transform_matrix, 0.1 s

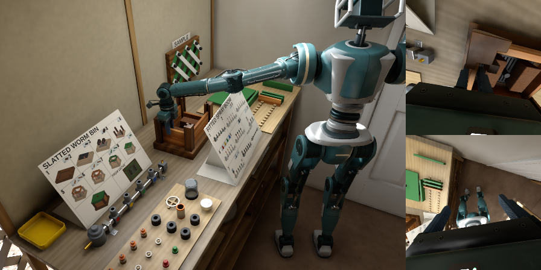R 404 -103 1332, 0 0 -100, 0 -100 0, 110. L -29 804 970, -2 -4 -100, 91 -42 0, 20. Base. Camera -1241 632 1835, 80 1 -59, 1 -100 -1
right matrix: 1.000 -0.001 0.001 0.404 -0.001 -1.000 0.001 -0.103 0.001 -0.001 -1.000 1.332; gripper: 0.110
left matrix: 0.416 0.909 -0.021 -0.029 0.908 -0.416 -0.042 0.804 -0.047 -0.002 -0.999 0.970; gripper: 0.020
base: 0.000 0.000 0.000

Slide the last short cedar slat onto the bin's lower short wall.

left matrix: 0.416 0.909 -0.021 -0.029 0.908 -0.417 -0.042 0.804 -0.047 -0.002 -0.999 0.980; gripper: 0.026
